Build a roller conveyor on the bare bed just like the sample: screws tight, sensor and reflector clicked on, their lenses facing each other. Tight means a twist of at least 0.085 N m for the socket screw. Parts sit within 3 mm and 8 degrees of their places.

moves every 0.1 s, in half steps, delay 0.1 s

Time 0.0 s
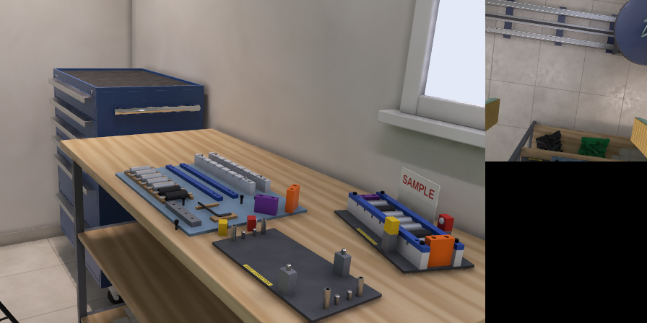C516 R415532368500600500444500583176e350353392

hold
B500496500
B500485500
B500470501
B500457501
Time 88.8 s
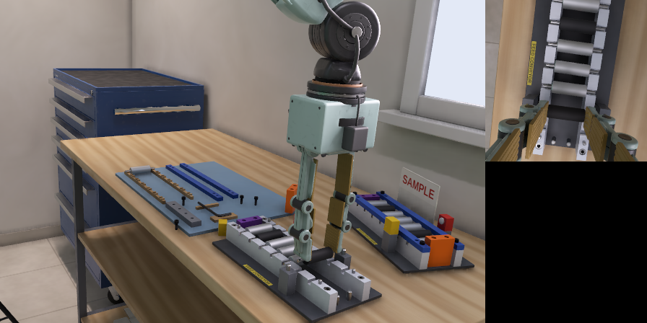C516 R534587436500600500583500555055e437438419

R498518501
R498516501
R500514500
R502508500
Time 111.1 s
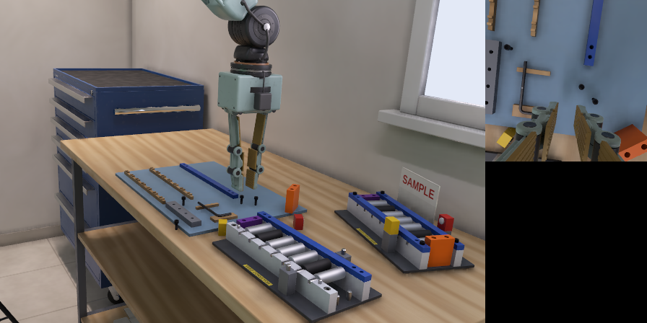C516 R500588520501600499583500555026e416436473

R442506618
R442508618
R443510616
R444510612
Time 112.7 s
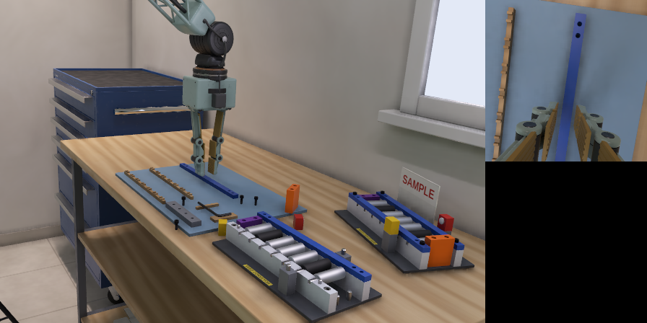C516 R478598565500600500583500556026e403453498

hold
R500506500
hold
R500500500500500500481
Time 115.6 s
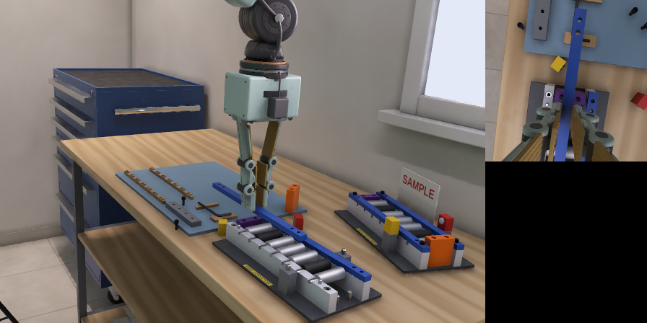C516 R510583466500600501583499556015e426421436

R533506397
R526516420
R516526452
R509526480
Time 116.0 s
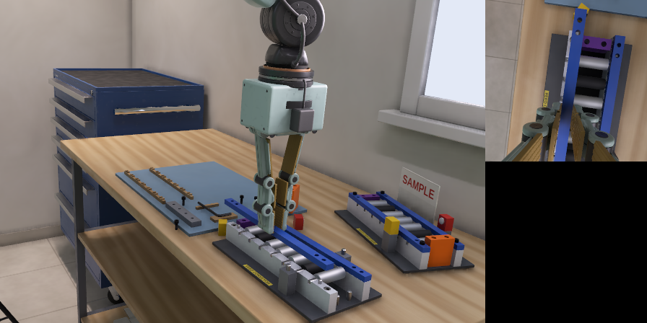C516 R517585446499600501583500556015e431424425

R503518497
hold
R498500501500500500500
hold
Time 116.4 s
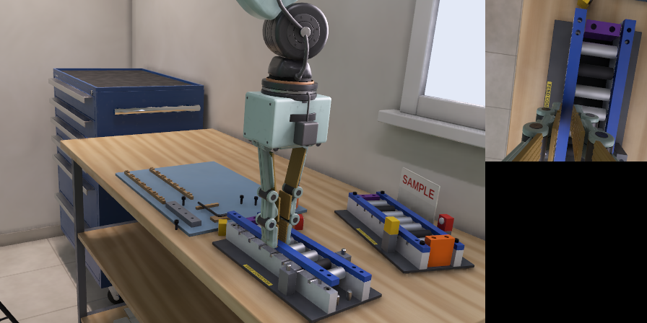C516 R517588445500600500583500556015e431425425

hold
R500504500
R500510500
R500512500
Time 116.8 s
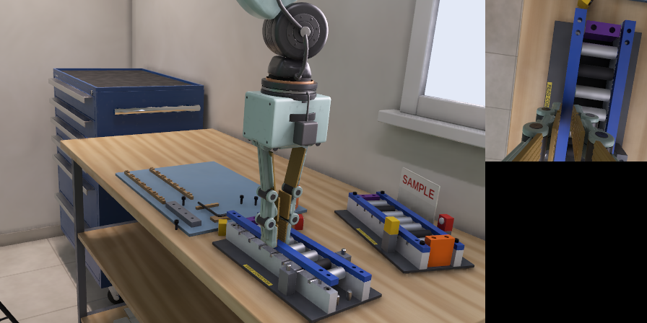C516 R517588445500600500583500555015e431426425

R500512500
R500510500
R500510500
hold
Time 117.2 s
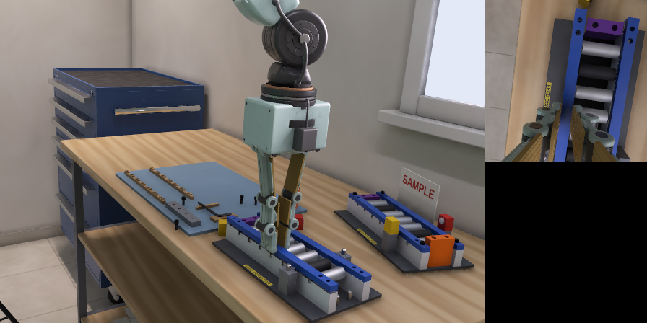C516 R517591445500600500583500555015e432427425

hold
R500500502500500500511
hold
hold
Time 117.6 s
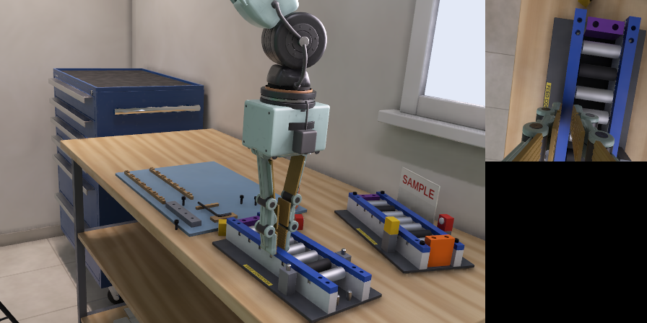C516 R517591445500600500583500555015e432427425

hold
hold
hold
R500482500
R498466501500498500500
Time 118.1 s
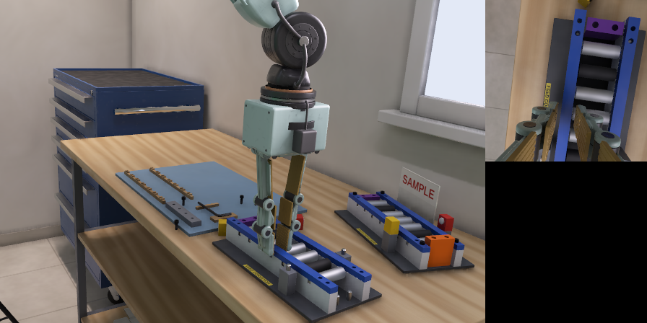C516 R517590445500600500583500555026e432427425

R487460511500486500500
R469472525500472500496
R445490546500450500500
R427502563500430500500
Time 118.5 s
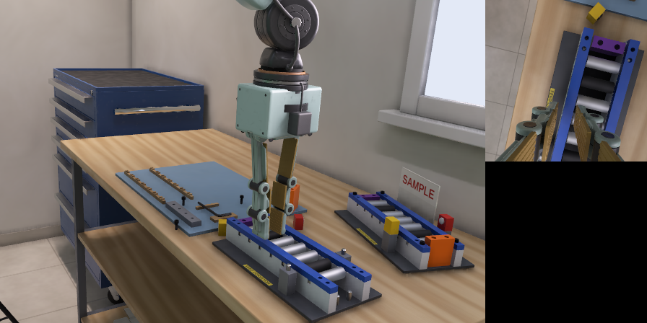C516 R511584450501600501570499571022e427418428

R414512574498416501500
R409514579498410501500
R404510580500410502500
R406512580499410504500
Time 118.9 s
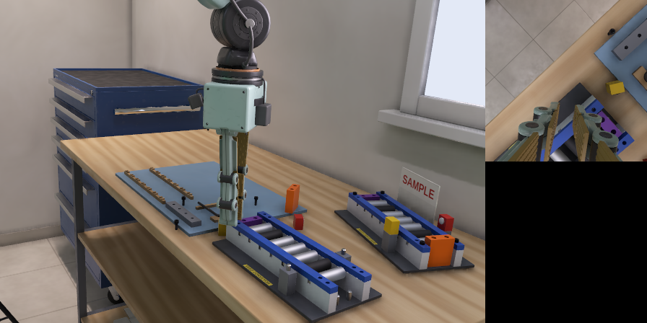C516 R494587464501600500521500598022e422413438

R406512580499410504500
R409514579499412504500
R420514567501424504500
R438516553501440504500
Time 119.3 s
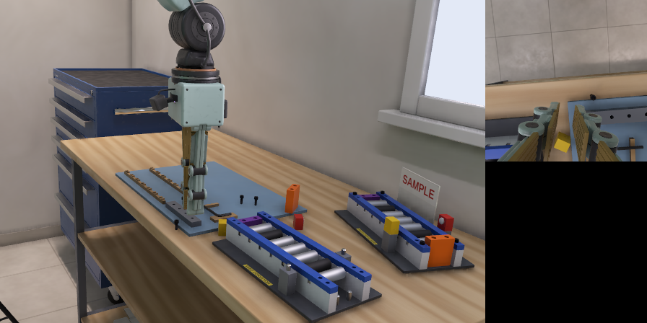C516 R473590482501600499452502588022e412408454

R461522532501464504500
R482524514501484502500
R495516503501496502500
hold
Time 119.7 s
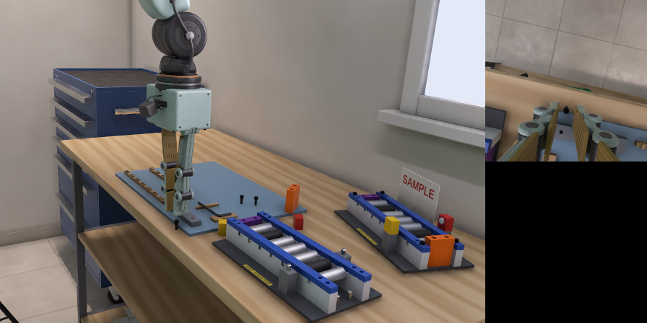C516 R468594487501600499437501578022e411409458

R500500500501500502500
hold
hold
R502512500
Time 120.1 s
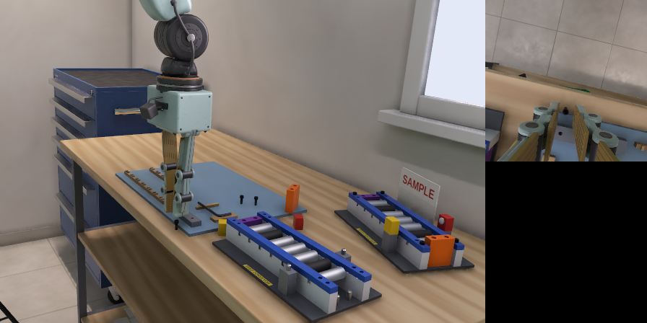C516 R468594487500600499437500578022e412410458

R502524500
R502530500
R500524500
R500512500
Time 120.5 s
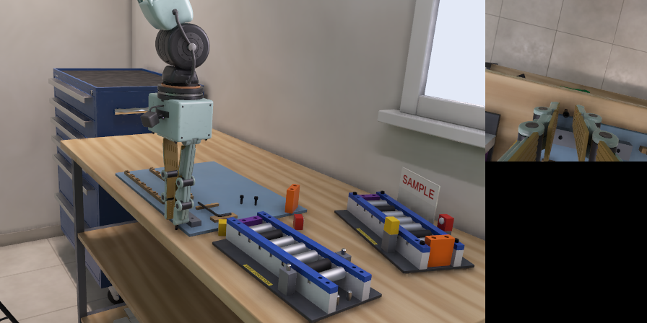C516 R468599487499600499437500578022e414414459

hold
hold
R500500500500500498478
hold
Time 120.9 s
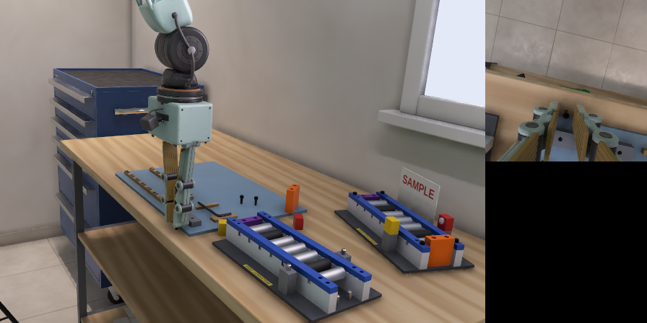C516 R468600487500600500437500578022e414414459

hold
hold
hold
hold
hold
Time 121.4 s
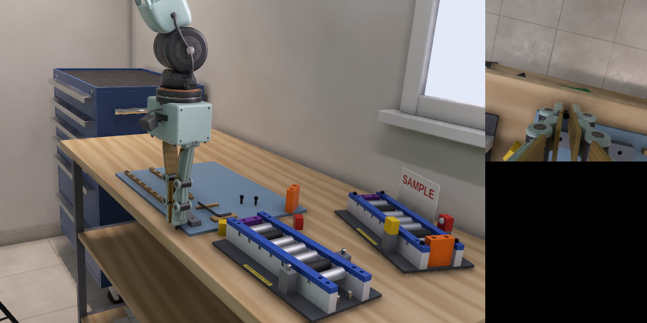C516 R468600487500600500437500578009e414414459

hold
R500480500
R502462500500498500500
R508452500500488502500
R517462498500472502500
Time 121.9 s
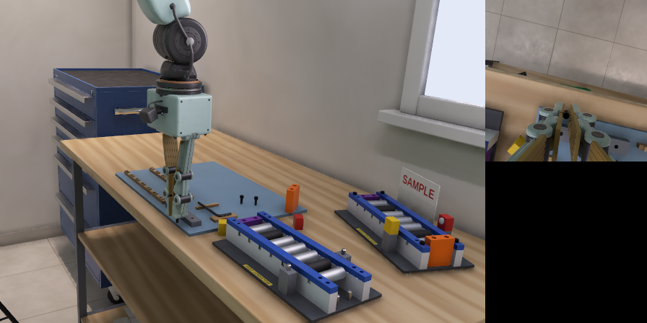C516 R469593487501600500434501575008e412409458

R530476497500450502500
R542482496500432500500
R550488498500422500500
R550488498500420500500
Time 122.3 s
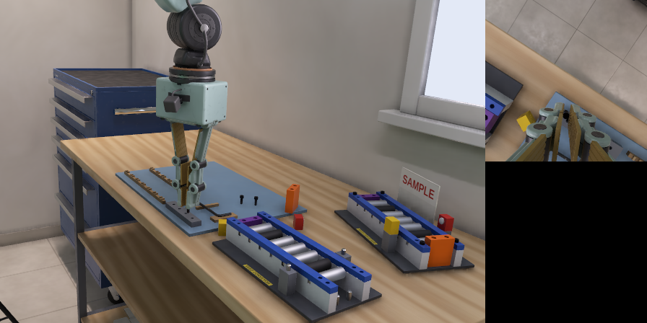C516 R477589486499600500408500538008e413410455

R548486495500420498500
R548488495500420498500
R548488495500420498500
R550488498500420498500
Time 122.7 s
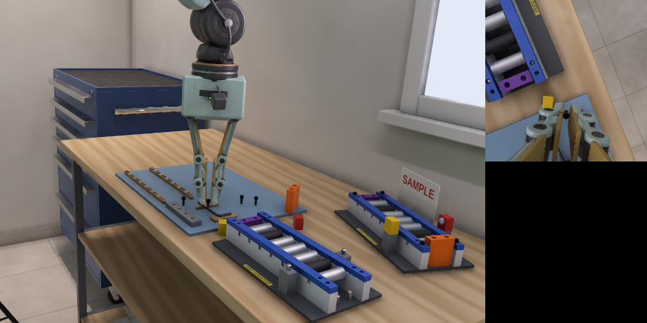C516 R487586485499600499402499480008e416413453

R550488496500420498500
R548488495500420498500
R548490495500420498500
R548488495500420498500
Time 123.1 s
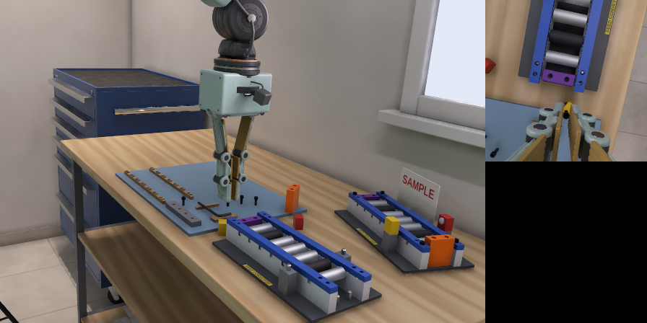C516 R498583484499600499430499428008e420418451

R550486496500420498500
R550486498502420499500
R550488498502420499500
R544496496500426498500
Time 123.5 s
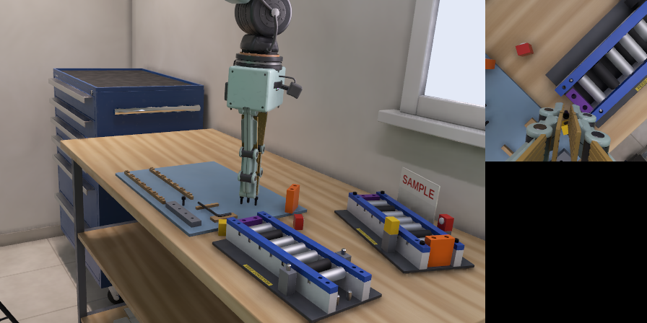C516 R508580484499600500483500402008e423423449

R536504496500440498500
R525516498500460498500
R515526499500478498500
R506524499501490496500
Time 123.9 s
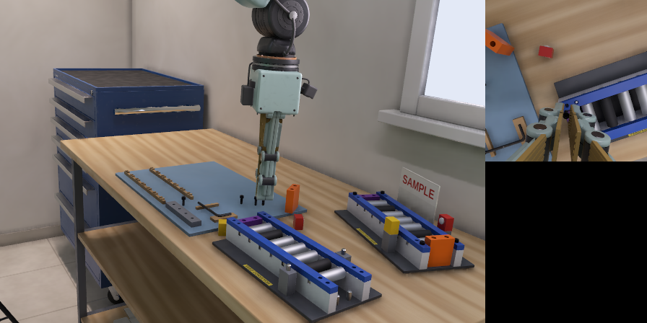C516 R514583483499600500515500401008e426429448

hold
R500502500
R500498500500500500500
hold
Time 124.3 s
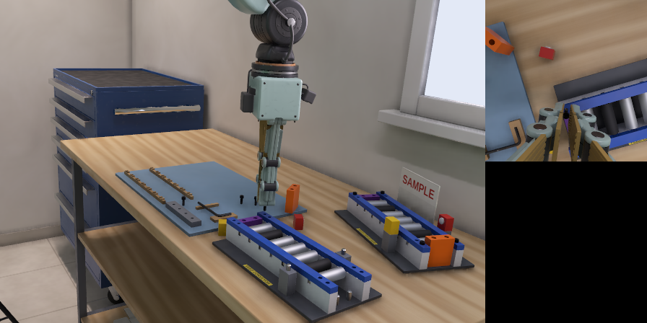C516 R514585483501600500517500401008e426429448

hold
R500502500
R500506500
R500510500
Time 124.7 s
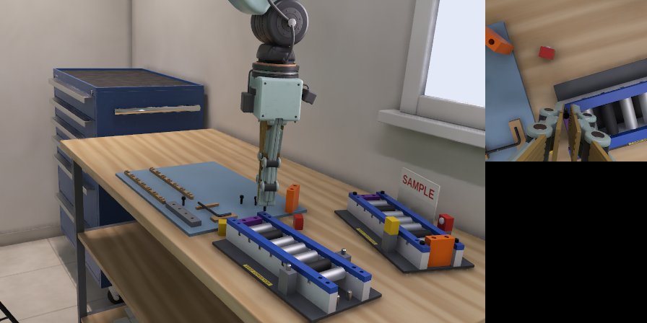C516 R514585483500600500517500401008e426430448

R500512500
R500512500
R500510500
R500510500
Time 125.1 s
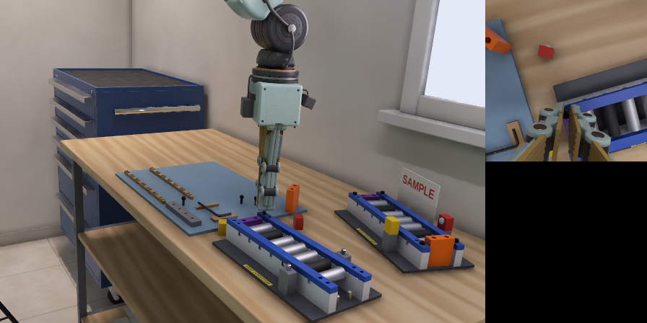C516 R514588483500600500517500401008e427432449

R500510500
R500508500
R500498498500500500500
R500498500500500500500
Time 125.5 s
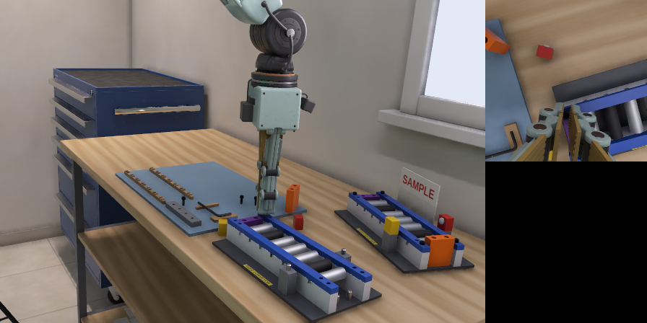C516 R514589483501600500517500401009e427432449

hold
hold
hold
hold
R500498502500534502500
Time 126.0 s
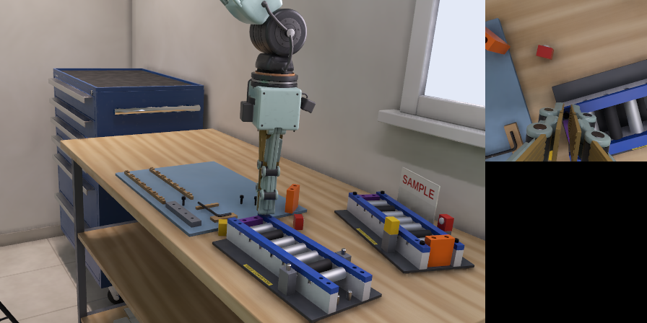C516 R514589483501600500517500401009e427432449

R498498501500568502500
R498498501500584500500
R498498500500584498500
R498498500500584500500
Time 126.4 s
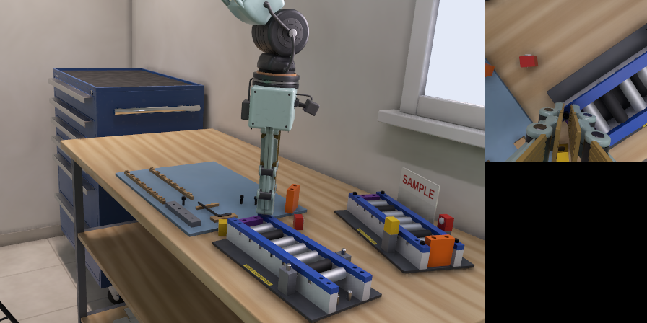C516 R514589483500600500477500403009e427433449

R500498502501582502500
R498498501502582500500
R498498501500584500500
R500498502500584500500
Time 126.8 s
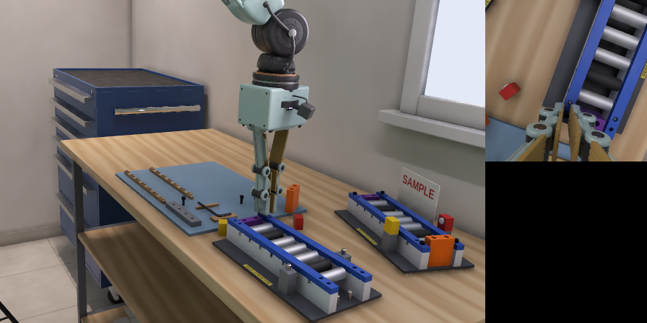C516 R514589483501600500421501439009e427432449

R500498502500584502500
R500498502502584500500
R500498502502584500500
R500498502500582500500
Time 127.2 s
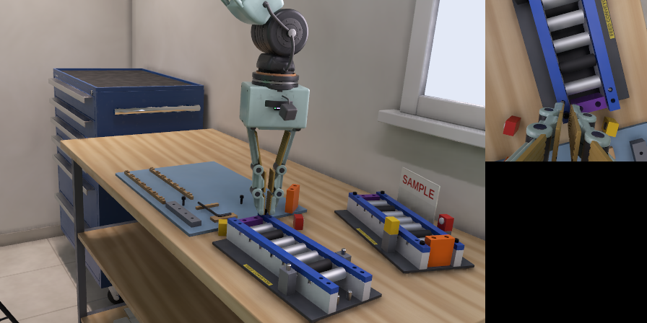C516 R514589483500600500400500497009e427433448

R500498502500582500500
R500498502500584500500
R500498502502584500500
R500498502500582500500
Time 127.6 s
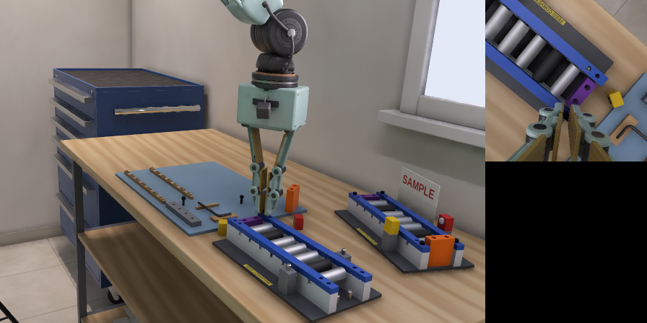C516 R514589483500600500417500555009e427433449

R500498502500582500500
R500498502500584500500
R500498502502584500500
R500498502502582499500
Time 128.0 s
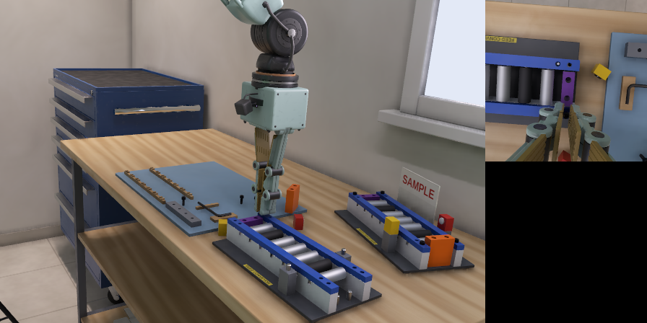C516 R514589483500600500464500593008e427433449

R500498502500582500500
R500498502500582500500
R500498502500582500500
R500498502502582499500
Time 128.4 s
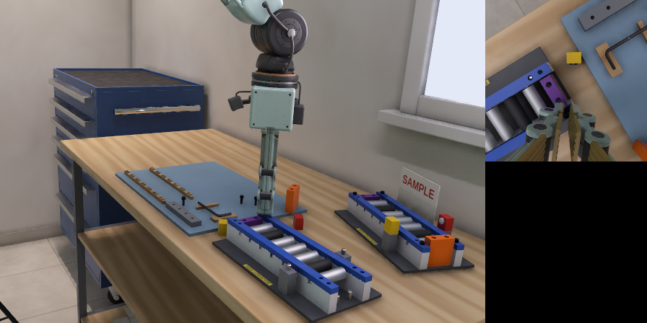C516 R514589483500600499524501597008e427433449

R500498502502582500500
R500498500501584502500
R500498500500584500500
R500498502500582498500
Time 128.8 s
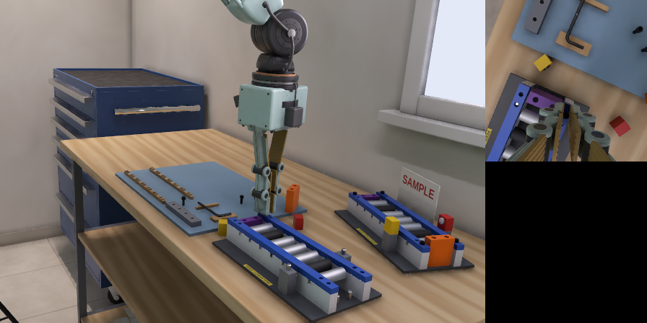C516 R514589483500600500571500571008e427433449

R500498502500582500500
R500498502502582500500
R500498500502582500500
R500498500500582500500
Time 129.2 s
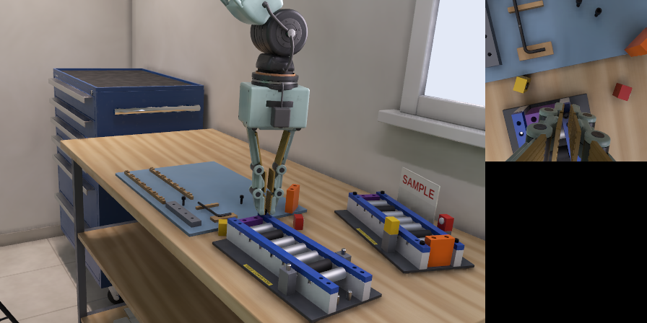C516 R514589483500600500598500517008e427433449

R500498500500584500500
R500498500500584500500
R500498500502582499500
R500498500502582500500
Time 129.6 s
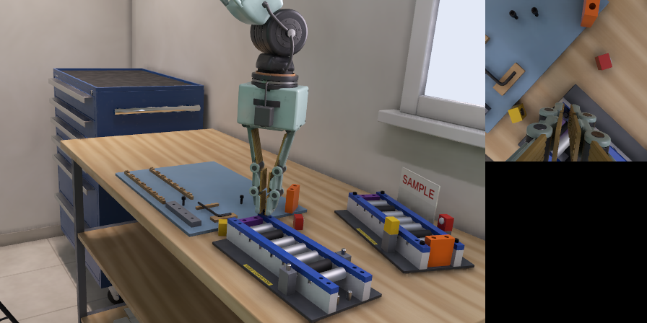C516 R514589483501600500587499450008e427432449

R500498502500574502500
R500498502500552500500
R500498502500528500510
R498498500500510500506
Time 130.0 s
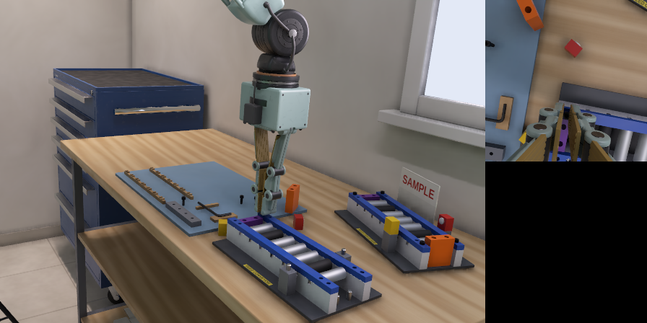C516 R514589483500600500557500418008e427433449

hold
hold
hold
hold
